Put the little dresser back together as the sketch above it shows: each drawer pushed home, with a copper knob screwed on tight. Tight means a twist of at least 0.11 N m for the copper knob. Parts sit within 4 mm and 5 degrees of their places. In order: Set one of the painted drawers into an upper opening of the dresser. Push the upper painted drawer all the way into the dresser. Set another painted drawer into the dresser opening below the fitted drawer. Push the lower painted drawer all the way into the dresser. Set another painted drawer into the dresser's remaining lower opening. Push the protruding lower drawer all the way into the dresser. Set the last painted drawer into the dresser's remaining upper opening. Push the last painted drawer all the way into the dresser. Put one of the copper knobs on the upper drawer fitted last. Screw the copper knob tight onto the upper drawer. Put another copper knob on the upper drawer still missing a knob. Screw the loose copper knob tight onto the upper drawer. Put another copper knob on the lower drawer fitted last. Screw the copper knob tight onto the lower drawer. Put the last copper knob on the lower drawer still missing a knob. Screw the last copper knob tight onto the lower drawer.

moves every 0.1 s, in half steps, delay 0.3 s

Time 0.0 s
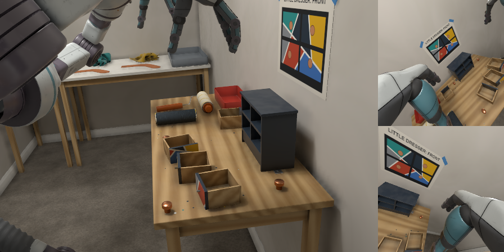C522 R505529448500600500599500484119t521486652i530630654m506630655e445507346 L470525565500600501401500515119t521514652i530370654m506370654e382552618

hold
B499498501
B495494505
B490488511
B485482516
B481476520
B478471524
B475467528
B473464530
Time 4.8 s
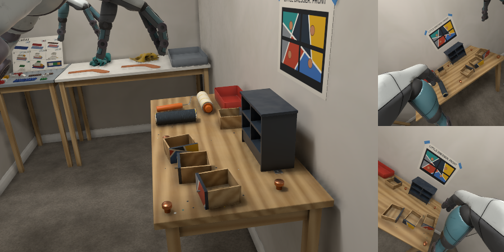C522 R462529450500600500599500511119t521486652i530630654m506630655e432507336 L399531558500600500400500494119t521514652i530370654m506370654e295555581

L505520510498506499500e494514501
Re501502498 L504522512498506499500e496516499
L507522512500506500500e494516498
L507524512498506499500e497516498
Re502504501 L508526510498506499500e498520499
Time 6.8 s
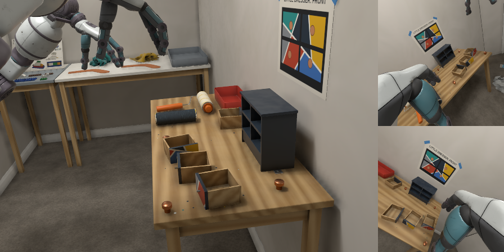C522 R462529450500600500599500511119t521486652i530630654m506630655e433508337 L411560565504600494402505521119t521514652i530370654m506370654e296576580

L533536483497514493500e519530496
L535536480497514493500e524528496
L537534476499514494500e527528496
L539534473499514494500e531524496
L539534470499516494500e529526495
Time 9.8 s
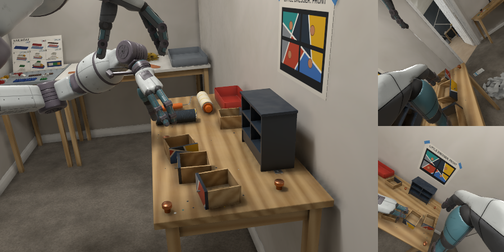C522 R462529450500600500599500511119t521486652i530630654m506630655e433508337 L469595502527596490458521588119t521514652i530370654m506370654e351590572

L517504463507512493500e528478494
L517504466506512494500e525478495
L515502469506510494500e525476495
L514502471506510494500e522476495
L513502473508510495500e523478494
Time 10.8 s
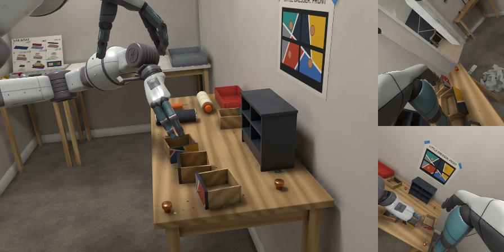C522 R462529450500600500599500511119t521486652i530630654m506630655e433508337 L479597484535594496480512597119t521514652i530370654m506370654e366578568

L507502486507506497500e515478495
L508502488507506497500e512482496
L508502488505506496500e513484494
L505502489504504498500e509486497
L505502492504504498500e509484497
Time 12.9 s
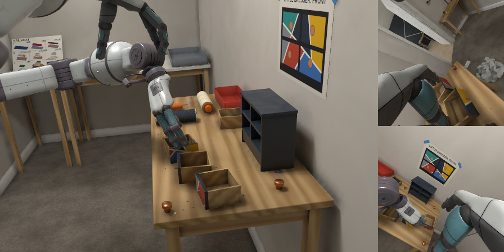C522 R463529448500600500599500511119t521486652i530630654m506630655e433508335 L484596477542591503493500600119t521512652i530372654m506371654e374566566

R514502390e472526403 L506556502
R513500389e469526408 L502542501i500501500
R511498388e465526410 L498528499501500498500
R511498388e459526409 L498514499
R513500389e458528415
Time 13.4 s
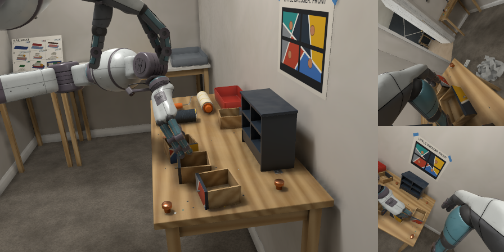C522 R466529421501600501599499511119t521486652i530630654m506630655e427513312 L486605476542591503493500600114t521509653i530374655m506374654e375569565

R513500389e454528417
R513502389e452530421
R513500389e450530427
R511500395e452528435
R511500409e455524444
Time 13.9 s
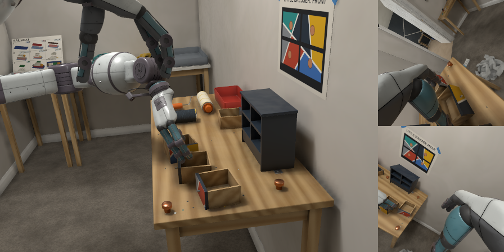C522 R469529392501600501599499511119t521486652i530630654m506630655e416520288 L486608476543590503493500600114t522509653i530375655m506374654e374570565

R509498424
R507500445
R505498463
R503500481
hold
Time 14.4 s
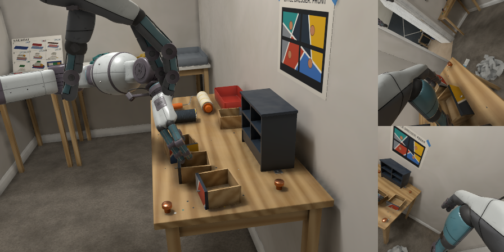C522 R472529368500600501599500511119t521486652i530630654m506630655e404528272 L486608476543590503493500600114t522509653i530375655m506374654e374571565

hold
hold
hold
L500514500
L502530501
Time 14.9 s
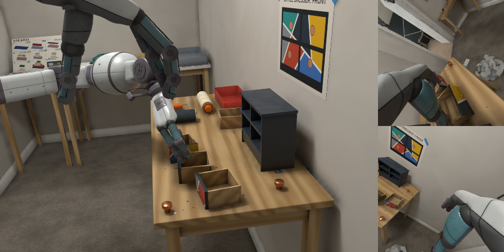C522 R472528364500600501599500511119t521486652i530630654m506630655e402529269 L486608476543590503493500600114t522509653i530375655m506374654e374571565

L501542503499502502500
L502542501e498510499
L502540501
L500536500
R500502500 L500532500
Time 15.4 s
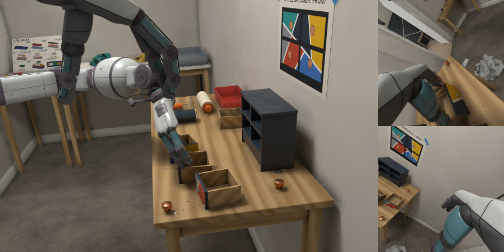C522 R472528364500600500599500511119t521486652i530630654m506630655e402529269 L486614476542591503493500600114t522509653i530375655m506374654e374573565

L500524500
L500514500
L499506502
hold
hold
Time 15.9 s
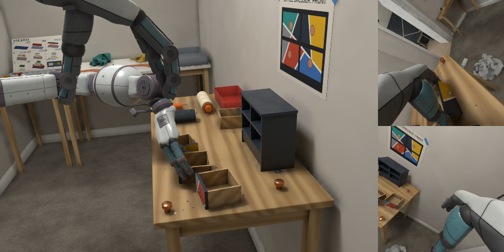C522 R472529364500600500599500511119t521486652i530630654m506630655e402529269 L486622476542591503494500600114t521509653i530375655m506374654e373576565

hold
Lt500497500i500504500m500504500
Lt500494500i500507500m500507500
Lt500491500i500510500m500510500
Lt500490500i500510500m500511500
L500500500500502500500t500496500i500501500m500505500
Lt500495501i500502501m500501500
Lt500481502i500510501m500504500
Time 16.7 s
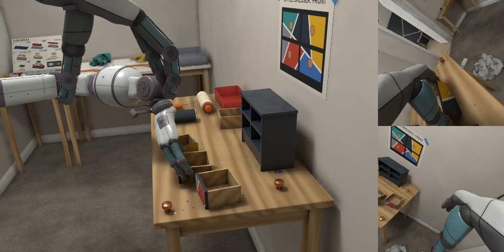C522 R472529364500600500599500511119t521486652i530630654m506630655e402529269 L486622477542591503494500600101t522503654i530382655m506381654e373576565

Lt500468501i500520501m500509500
L501498498t501465499i500523500m500512499
L501496498m500513499
L500494500
L500488500i499523500
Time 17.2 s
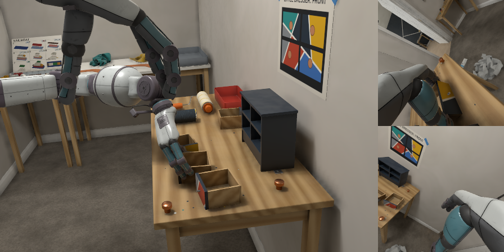C522 R472529364500600500599500511119t521486652i530630654m506630655e402529269 L486622477542591502494500600095t522499654i530384655m506384654e373576565

L502468501500498500500
L506446502500496500500
L517420506500494500500e514466497
L528406511500492500500e522460493
L544402517500490500500e530458486
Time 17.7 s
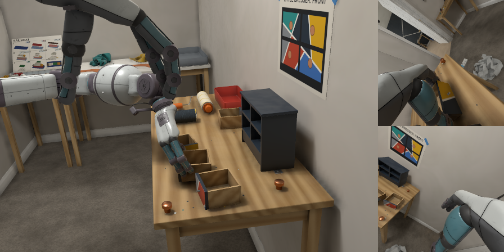C522 R472529364500600500599500511119t521486652i530630654m506630655e402529269 L486619477542591503494500600094t522499654i530385655m506384654e373575565

L559410519500488500500
L574426522500486500500
L584446521500488500500
L581472519501492498500e550482463
L571490515501494498500
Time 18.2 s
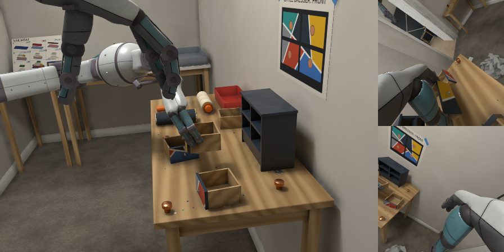C522 R472529364500600500599500511119t521486652i530630654m506630655e402529269 L495597480541591506486500599094t522499654i530385655m506384654e380566562

L556502510
L537508505501498498500
L519506503
hold
hold
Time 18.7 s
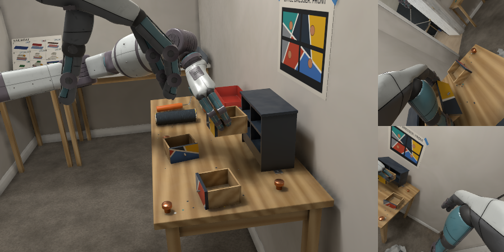C522 R472529364500600500599500511119t521486652i530630654m506630655e402529269 L514590485540591508479500598094t522499654i530385655m506384654e392563553

hold
hold
hold
L508500498
L517498499
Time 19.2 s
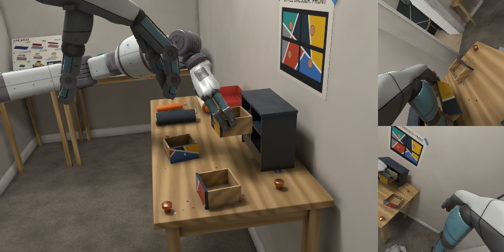C522 R472529364500600500599500511119t521486652i530630654m506630655e402529269 L517590485541591509479500598094t522499654i530385655m506384654e393563552

L522498500501498498500
L523500501
L522500500
L519498500
L512498496
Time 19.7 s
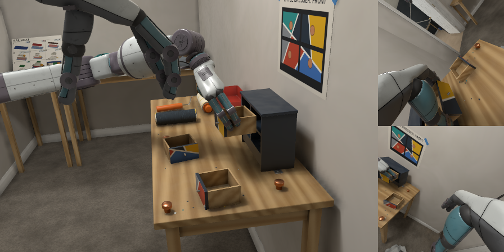C522 R472529364500600500599500511119t521486652i530630654m506630655e402529269 L520591485541591509478500598094t522499654i530385655m506384654e395563550

L506500494
L503500499500504500500
L506498506500510500500e506494494
L508498510500512500500t499466499
L509500508500512500500
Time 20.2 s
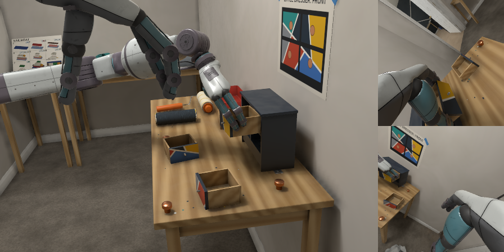C522 R472529364500600500599500511119t521486652i530630654m506630655e402529269 L524591485541591510478500598094t522499654i529385655m506384654e398563547

L513500509
L519500508
L529502507
L536502504
L538502504
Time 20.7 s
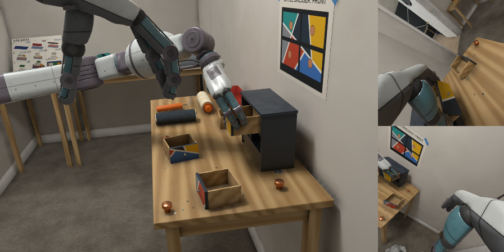C522 R472529364500600500599500511119t521486652i530630654m506630655e402529269 L526591487542591506486500599094t521499654i530385655m506384654e400563545

L534500503
L519500503
L506498502
hold
hold
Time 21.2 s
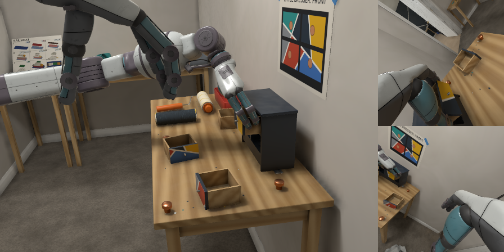C522 R472529364500600500599500511119t521486652i530630654m506630655e402529269 L535591488541591506487500599094t521499654i530385655m506384654e407563538

hold
Lt501475500i500517501m501509500
Lt500492501i500506501m500503500
L500498500502502501500t500501500i500499500m500499500
hold
Li500499500m500499500
L494500501t499500500m500499500
L475500498t499502500i500497500m500497500
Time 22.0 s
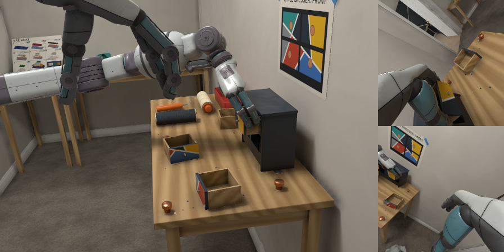C522 R472529364500600500599500511119t521486652i530630654m506630655e402529269 L535591488541591506487500599096t521501653i530384655m506383654e407562537

L451500494t500507500i500494500m500492500e463504543
L428500496499498497500t501508500i500492500e441504564
L418502504499494494500i500495500e427506574
L433512526502488487500t501501500i500499500m500499500
L460522543503482481500
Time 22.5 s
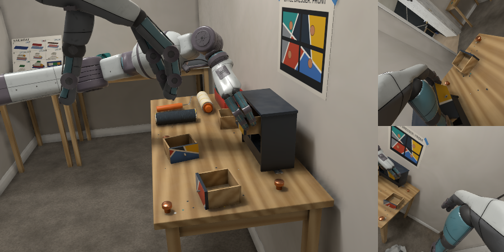C522 R472529364500600501599500511119t521486652i530630654m506630655e402529269 L531591487541591507487499599105t520505653i530380655m506379654e404563541

L481526547503480481500
L497520541502484482500
L520510525502490489500
L542500513
L552496505
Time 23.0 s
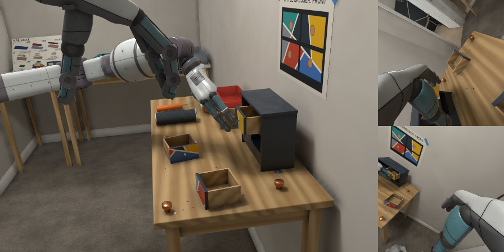C522 R472529364500600501599500511119t521486652i530630654m506630655e402529269 L517594495551585514475499597114t521509653i530375655m506375654e386566558

L557498508e536494471
L554502509e536494471
L548506507e528496475
L539510506m496498501
L533510505m495498501
